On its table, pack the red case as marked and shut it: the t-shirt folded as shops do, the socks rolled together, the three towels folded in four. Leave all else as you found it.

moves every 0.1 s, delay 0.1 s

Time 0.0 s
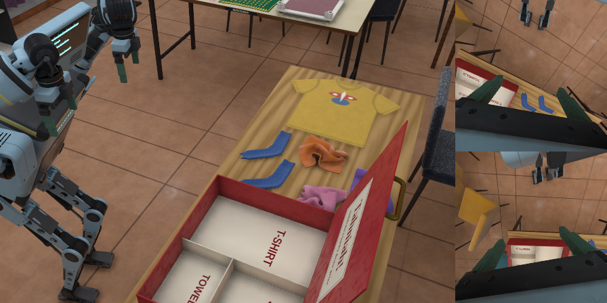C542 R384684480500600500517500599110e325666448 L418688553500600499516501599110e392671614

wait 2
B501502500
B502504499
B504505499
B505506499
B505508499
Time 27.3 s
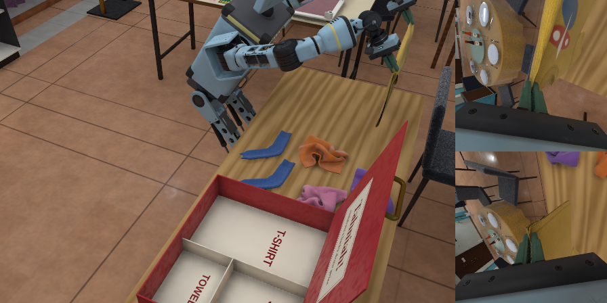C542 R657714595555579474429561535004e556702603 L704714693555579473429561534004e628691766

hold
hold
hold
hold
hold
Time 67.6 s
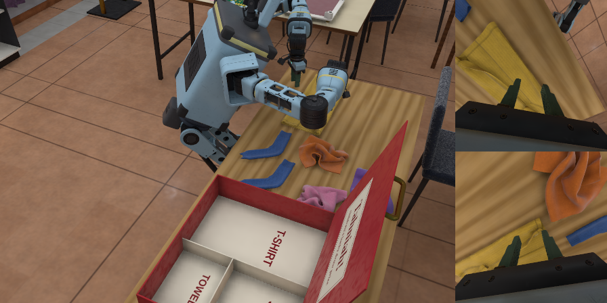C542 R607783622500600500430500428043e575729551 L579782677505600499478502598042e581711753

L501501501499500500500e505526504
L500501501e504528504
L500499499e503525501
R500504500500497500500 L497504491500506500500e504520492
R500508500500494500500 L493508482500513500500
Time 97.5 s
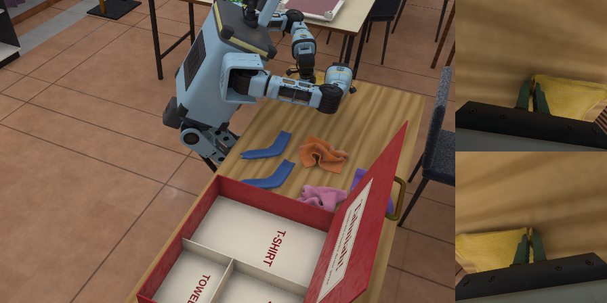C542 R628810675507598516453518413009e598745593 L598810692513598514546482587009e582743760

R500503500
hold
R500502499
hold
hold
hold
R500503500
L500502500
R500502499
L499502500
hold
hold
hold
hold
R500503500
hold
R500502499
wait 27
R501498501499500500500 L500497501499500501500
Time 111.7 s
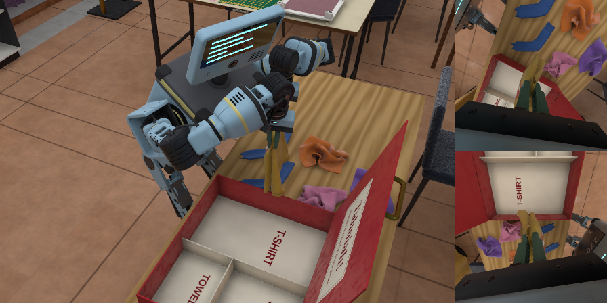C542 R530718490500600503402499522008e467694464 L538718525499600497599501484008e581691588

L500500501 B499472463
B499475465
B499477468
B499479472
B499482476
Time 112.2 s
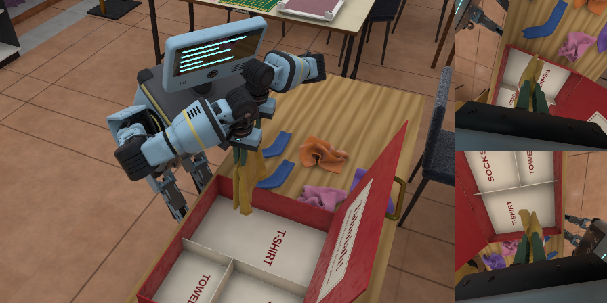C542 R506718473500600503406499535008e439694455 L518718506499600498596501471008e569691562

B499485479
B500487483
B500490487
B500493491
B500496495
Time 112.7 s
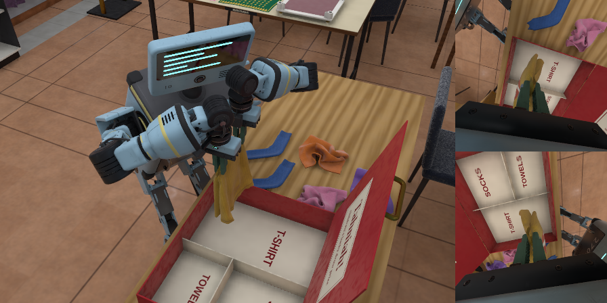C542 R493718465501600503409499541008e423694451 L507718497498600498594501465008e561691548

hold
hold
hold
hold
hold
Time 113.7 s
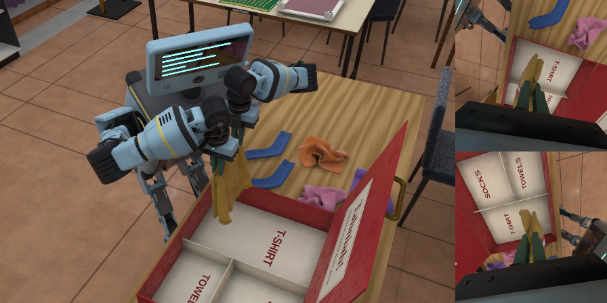C542 R492718465501600503409499542008e421694451 L507718497498600497593501464008e560691547

hold
hold
hold
hold
hold
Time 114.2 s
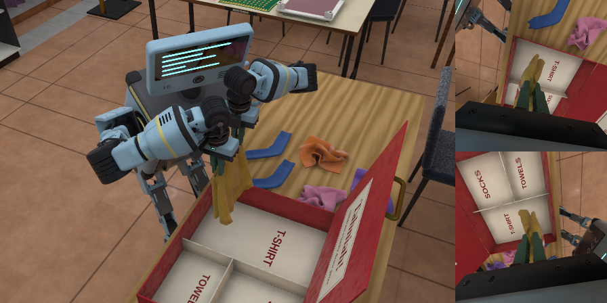C542 R492718465501600503409499542008e421694451 L507718497498600497593501464008e560691547

hold
R500501500 L500501500
R498504502 L498504502
R495509503 L496509503
R493515505 L493516504
R492520506 L492521506
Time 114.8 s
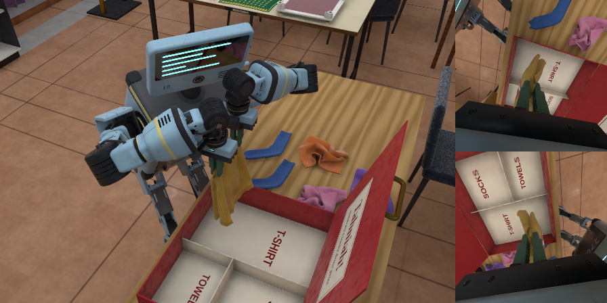C542 R490721466501600503409499542008e420695450 L505721498498600497593501464008e560692546

R493522506 L492522506500499500500
R493523505 L494522505
R495523504e491510495 L495522504
R496523503e492508496 L496523503e505507500
R497522503 L497523502499500500500
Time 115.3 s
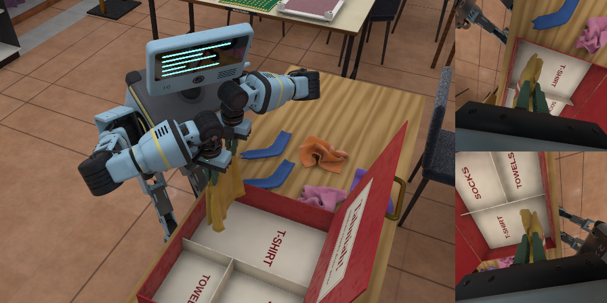C542 R487733468501600502409500542008e415701447 L502733500499600498594501465008e563697545

R498522502 L498522502
R499523501 L499523501
R500522500 L500523500
R501523499 L501523500
R503523499e500509497 L503523499500500500500
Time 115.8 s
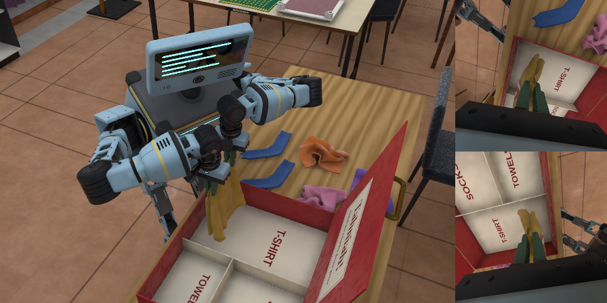C542 R486746469501600503409500542008e413707444 L501746501499600497594500466008e565703544

R505523498e501509497 L505523497
R507522496e504510497 L507522497
R508521496e504510497 L508521496500499500500
R508520495e506509498 L508519495
R510519495e507509498 L510518495
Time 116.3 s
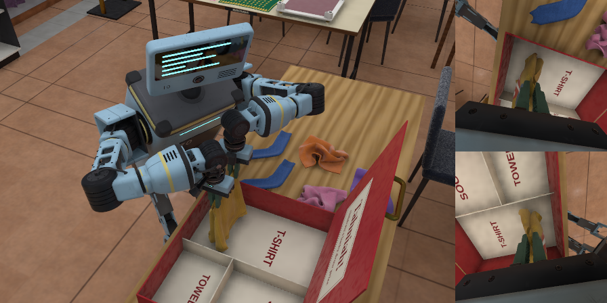C542 R490758467501600503409500542008e415712443 L504759499499600497594500467008e568710544

R512517494e510507499 L512517494500499500500
R514517493 L514517493
R515517492 L515517493500499501500
R516516492 L516516492500499500500
R517515491 L517515491500499500500
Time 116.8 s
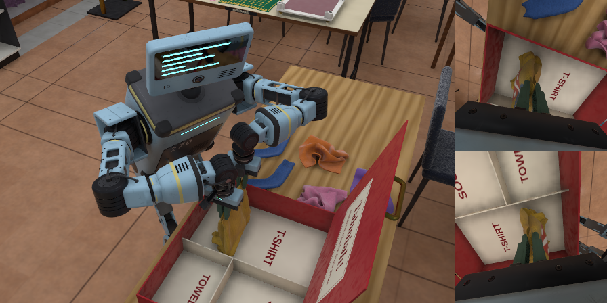C542 R497768464501600503409499542008e420717442 L512768496498600497595501469008e572716545

R517515490 L517515491500498500500
R517515490 L518516491e506506505
R518515491e514507502 L518515491500499500500
R518515491e516505503 L517515491500499500500
R517515491 L517515491
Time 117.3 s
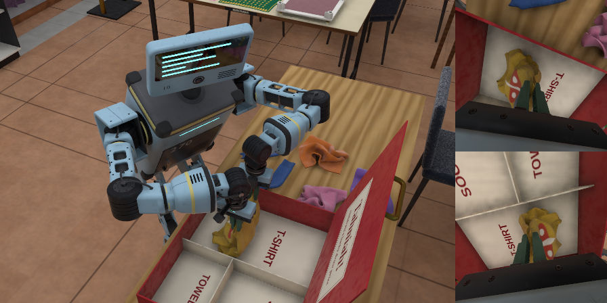C542 R507776459501600503409499541008e429722443 L522777491498600497596501472008e575721548

R516517491 L517517492500499500500
R516516491500501500500 L516516492500498501500
R516515492501500501500 L515515492501498502500
R516515492501500502500 L516515492501498502500
R515516492 L516516492501499502500
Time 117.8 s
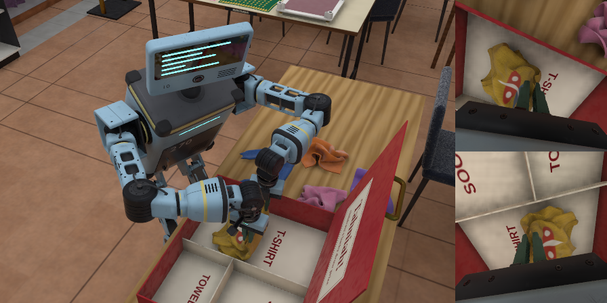C542 R516785455499600505409497542008e438727445 L531785486496600498597503475008e577726550

R515516491500500502500 L516516492501499502500
R516515491501500502500 L515515492501498502500
R517515492501500502500 L515515492500498502500
R516515491 L516516492501498502500
R516515491500500501500 L516515492
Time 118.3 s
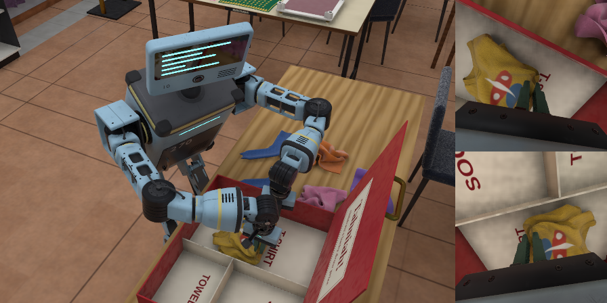C542 R525794450495600506409493542008e449732450 L540794482492600500597507478008e579732551

R517515491500500502500 L516515491501499502500
R517515491 L516515491501498502500
R516514491500500501500 L516514492500497501500
R513511493 L512511494500498501500
R509507495 L509507496
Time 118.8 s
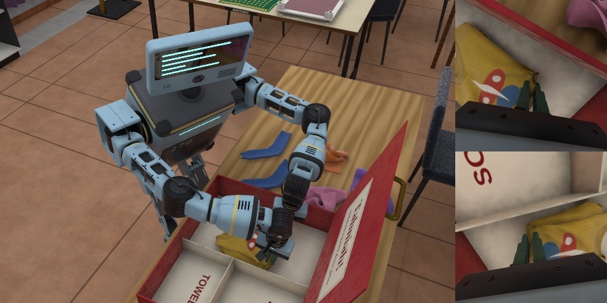C542 R534802446492599508410489541008e462738459 L549802478489599501598511482008e578738550

R504503497 L504503498500499500500
L501501499
hold
hold
R501500500499500499505 L501501500500500499505
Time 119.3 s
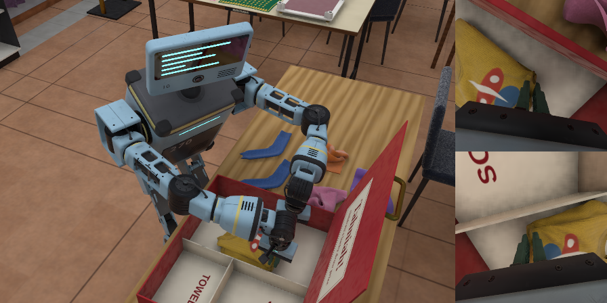C542 R535804445492599507410490541008e466740463 L550804477489599501598511483008e578739550

R502500499499500498524 L502501499499500498524
R504501497499501496500 L504501497498499496500
R507501495497501494510 L507501496497499495510
R513502493495500491500e495497494 L512501493496497492500
R517501491494500489503 L517501491494494489503
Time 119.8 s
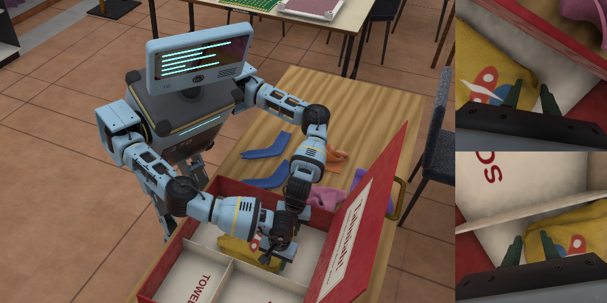C542 R538804444500600504409498542037e464740461 L553804476496600498599503484037e578738550

R513499493495500490500 L514499493494493490500
R508494496497500492500 L508495496496494492500
R504485499498500495500 L503486499
R500475500 L500475500499498499500
R499469501500500500500 L499469501499498500500
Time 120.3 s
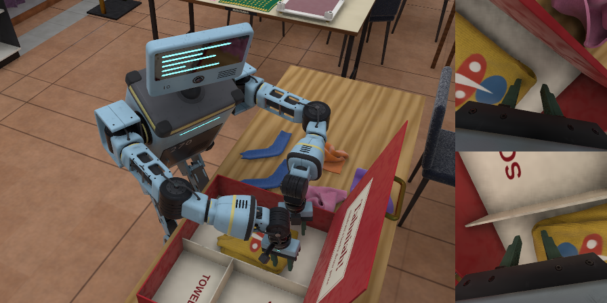C542 R543800441514599497410514542040e460738457 L558800473511599491599489494040e578735549

R498469501 L499468501500498500500
R497470502501501502500 L498470502501496501500
R495472503501501503500e501483501 L496473504502493503500
R493474506501501504500e499481501 L495473507503492504500e499484502
R491473507501501504500 L495473510503492503500
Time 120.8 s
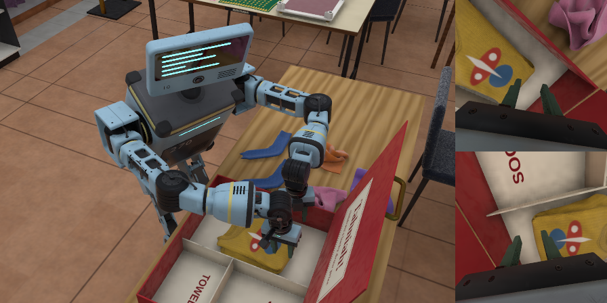C542 R541783442511599498410511543040e459729456 L557784475509599493600492503040e578727551

R489473508501501504500 L495474512502492503500
R487475509501502504500 L494475514502492504500
R487477510501502504500 L494476515502492504500
R487479510502501504500 L494479516503492503500
R487483510502501504500 L495482516502492503500
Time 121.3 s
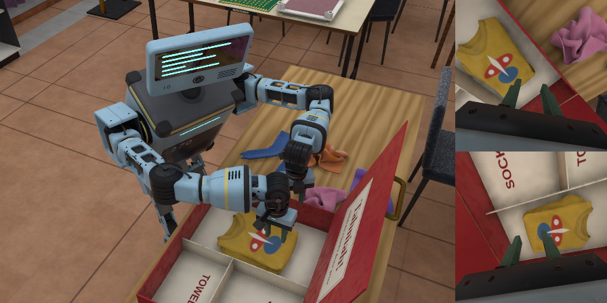C542 R535769447504600499411504545040e456720456 L553770482503600498598498518040e579720554

R487485509501502503500 L496485517502492503500
R488488509501502502500 L497487518501490502500
R488489509500502501500e488490496 L498489518501489500500
R488490510500503500500e490489496 L499490519501488500500
R488490509501503500503 L499490521500488500503e507493517
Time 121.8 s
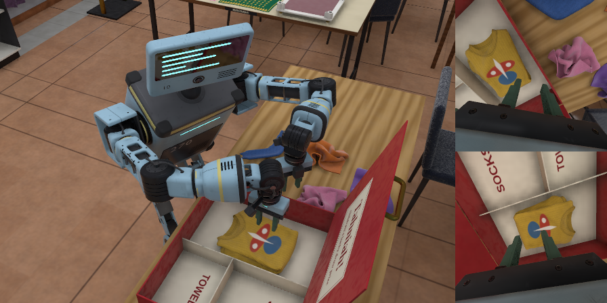C542 R528762452500600499413500549040e451715454 L551762492500600500593500536040e582716560

R489491510501503501500 L500491523500488500500e507493518
R489491510500503500500 L502492524500488500500e508494521
R488494510500502500500 L502493526500488500500e508496522
R488492510500502500500 L503492527500488500500e507495523
R488494511501503501500 L503494528501489501500e508497526
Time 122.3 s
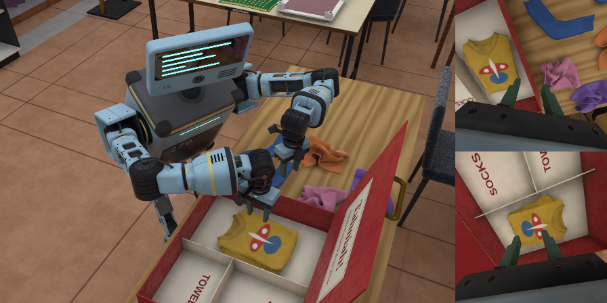C542 R521757457500600500415500553043e444711451 L551757505500600499582500557043e586713571

R487495511501503501500 L504495529501489501500
R487496511500503500500 L505496530500488500500
R488497510500503500500 L504497530500488500500
R491499509 L503498525501491500500
R493500506500501500500 L503499517501494500500
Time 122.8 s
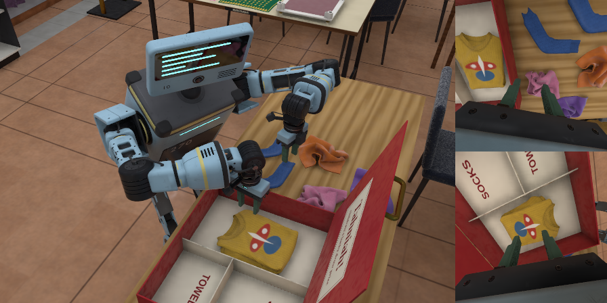C542 R514755462500600500418500558043e438709449 L553755521500600499568501573043e590712587

L502500508
L501500502500499500500
R500500500
L500500500
hold
B499503504
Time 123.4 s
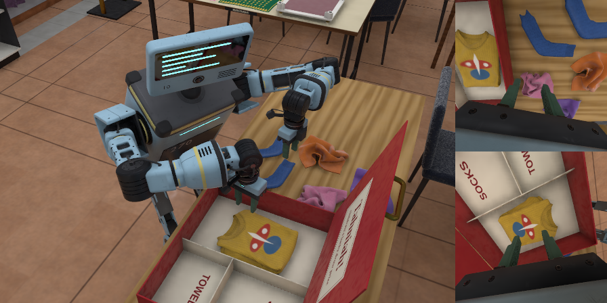C542 R513755464500600500419500558043e437709449 L554755525500600500565500576043e590713591

B496508512
B493514521
B490519530
B487524537
B485528543
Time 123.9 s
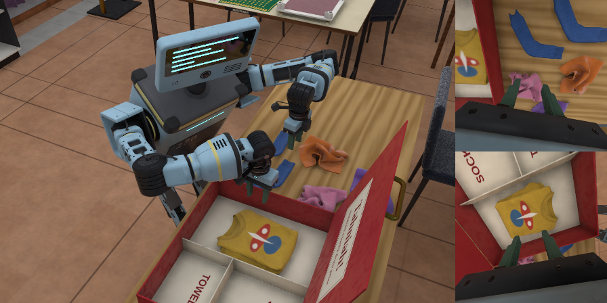C542 R524755475500600500415500552043e447709454 L560755539500600500559500581043e592713605

B484530547
B483532550
B482534553
B481534553
B481533552
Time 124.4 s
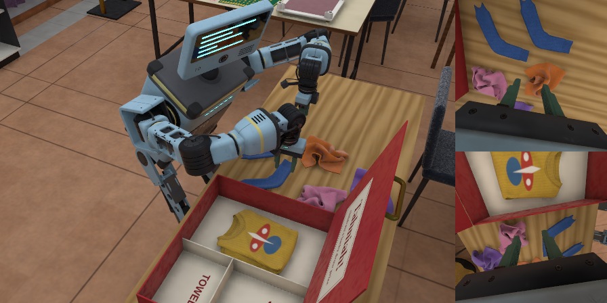C542 R550755510500600500406500535043e477709473 L573755580500600500543500590043e591713649

L499500500 B483531549
B485529545
B487526540
B489521533
B491516526
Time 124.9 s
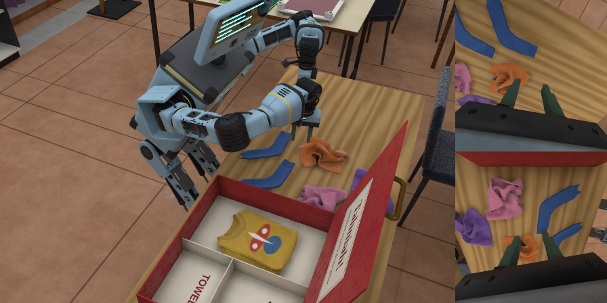C542 R566755546500600499402500518043e502709498 L577755618500600500526501597043e583713691

B494511518
B497506509
hold
hold
hold
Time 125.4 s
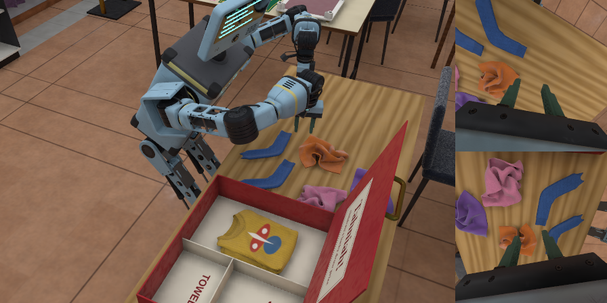C542 R569755555500600500401500514043e509709507 L577755628500600500522500598043e578713704

hold
hold
hold
hold
R499500499 L500500499
R496500498 L501500497500496500500
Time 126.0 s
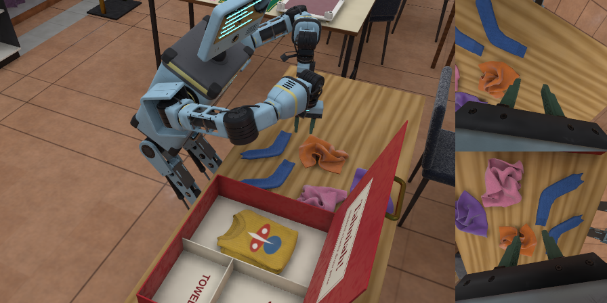C542 R569755555500600500401500514043e509709506 L577755628500600500522500598043e578713704

R491500497 L503500493500492500500
R485500494500499500500 L505501489500488500500
R480500492500498500500 L505501485500484500500
R479501492 L505501484500482500500
R479501492500499500500 L505502484500481500500
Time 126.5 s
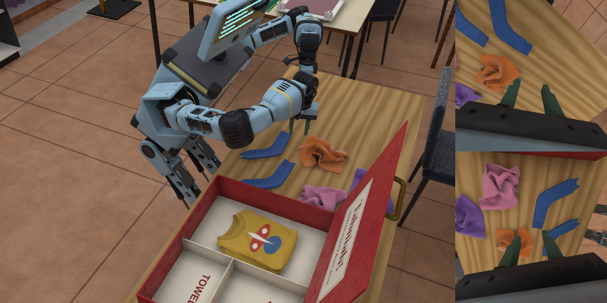C542 R563755552501600500401501512043e504709502 L579755623500600500504500600043e580712699

R480502493500498501500 L504503485500481500500
R481502493500498501500 L503503485500482500500e502495486
R482502493 L502503485500482500500e501493487
R482502493501499500500 L502503485500482500500
R482502494501498500500 L501504485499482500500
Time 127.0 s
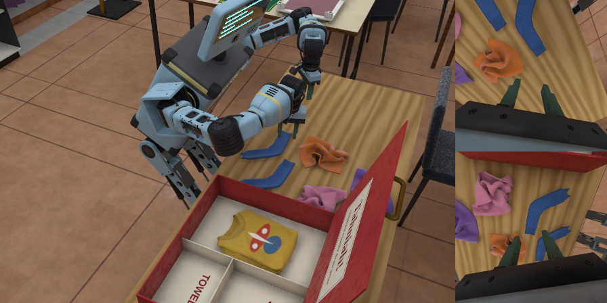C542 R552756548500600499400501510043e496710494 L581756615500600500468500595043e581710691

R483503494500498501500e487500492 L500505485499482500500
R484503495e487498493 L500505486500482499500
R485503495500499500500 L500505486500482500500
R485504495500498500500 L499506485500482500500
R485505495500498500500 L498506485500482500500
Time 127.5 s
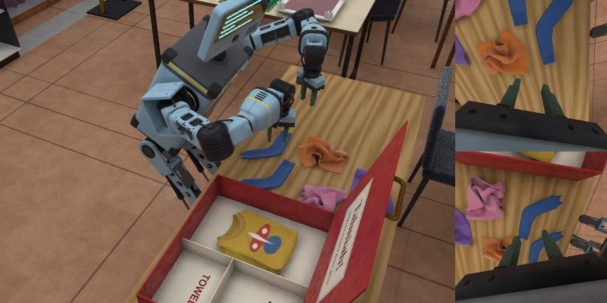C542 R543757544500600500400500507043e489711489 L581759607500600500438500578043e583708684

R486505496 L497506486500482500500
R487504496500499500500 L497507487500482500500
R488505496500498500500 L497508486500481500500e499496486
R488506497 L496508486500481500500
R488506497500498501500 L496508486499482500500
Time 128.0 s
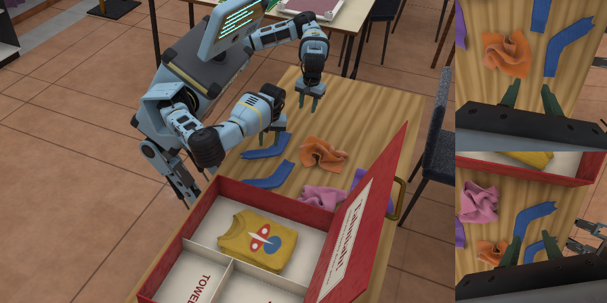C542 R536760542501600500400501504043e482713485 L580763599500600500414500551043e583708675

R489506497 L496509486499482500500
R490506498500499500500 L496509487500482500500
R490507498500499500500 L495509487500482500500
R491508498500498500500 L494510486500482500500
R492508498 L494510487500482500500
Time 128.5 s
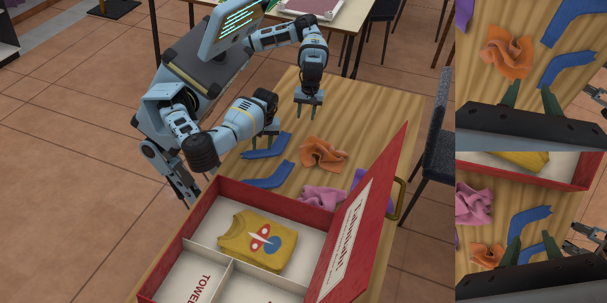C542 R530763540500600500400500501043e478716483 L578768591500600500402500518043e583708668

R492508498500499500500 L494511487500482500500
R493508499501498500500 L494511486500482500500
R493508500 L494511486500482500500e497499485
R494509500500499501500 L493511486500482500500
R495510500500498501500 L493512487500482499500
